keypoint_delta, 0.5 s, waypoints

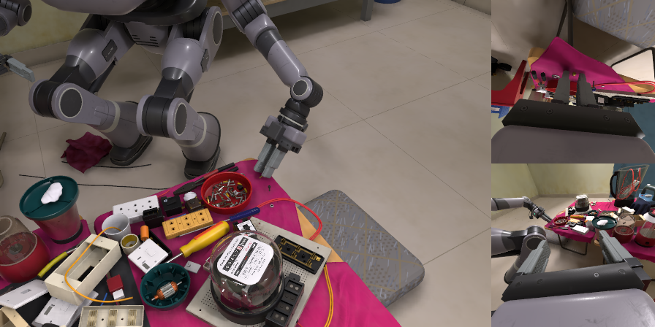R -560 443 783, 84 22 -50, -51 -3 -86, 94. L 11 650 690, -51 73 -46, 68 0 -74, 17. Camera 948, -3 67 74, 100 5 0

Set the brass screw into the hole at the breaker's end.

R500499500 L499500500498500504506500495
